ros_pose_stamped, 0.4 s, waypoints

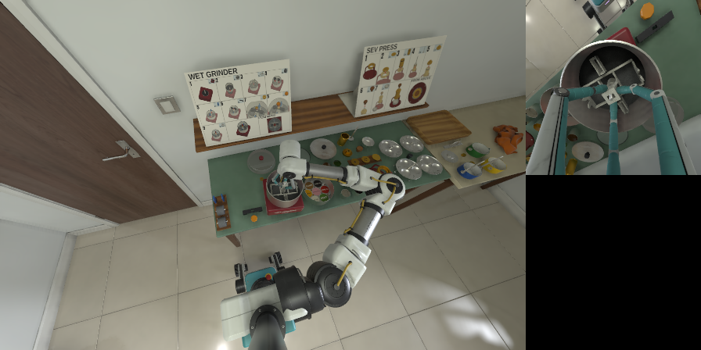R 487 -230 187, 2 -3 -100, 92 38 1, 22, tips 0 -19 199, 11 7 198, -17 11 199. Base. Camera 119 -25 1014, 48 -12 -87, -25 -97 0
pose: {position: {x: 0.4871, y: -0.2302, z: 0.1874}, orientation: {x: 0.555, y: 0.832, z: -0.006, w: 0.014}}
gripper: {position: 0.0221}
thumb: {thumb_x: 0.0000, thumb_y: -0.0195, thumb_z: 0.1986}
index: {index_x: 0.0105, index_y: 0.0065, index_z: 0.1982}
middle: {middle_x: -0.0173, middle_y: 0.0109, middle_z: 0.1985}
base: {forward: 0.0000, left: 0.0000, turn_left: 0.000}

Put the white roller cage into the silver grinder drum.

pose: {position: {x: 0.4875, y: -0.2299, z: 0.1693}, orientation: {x: 0.555, y: 0.832, z: -0.006, w: 0.014}}
gripper: {position: 0.0075}
thumb: {thumb_x: 0.0000, thumb_y: -0.0020, thumb_z: 0.1931}
index: {index_x: -0.0083, index_y: -0.0026, index_z: 0.1902}
middle: {middle_x: 0.0059, middle_y: -0.0068, middle_z: 0.1875}
base: {forward: 0.0000, left: -0.0001, turn_left: 0.000}
